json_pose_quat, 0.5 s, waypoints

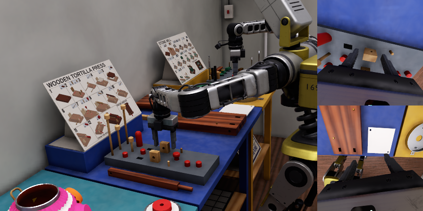R 380 -149 232, 0 0 -100, 50 -87 0, 79. L 376 389 70, 0 0 -100, -97 -25 0, 66. Base. Camera -461 1233 643, 67 -67 -33, -72 -69 -9
{"right": {"position": [0.380, -0.149, 0.232], "rotation": [0.000, -0.966, -0.259, -0.001], "gripper": 0.079}, "left": {"position": [0.376, 0.389, 0.070], "rotation": [0.000, -0.792, 0.610, -0.002], "gripper": 0.066}, "base": [0.000, 0.000, 0.000]}

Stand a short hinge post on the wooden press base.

{"left": {"gripper": 0.025}}
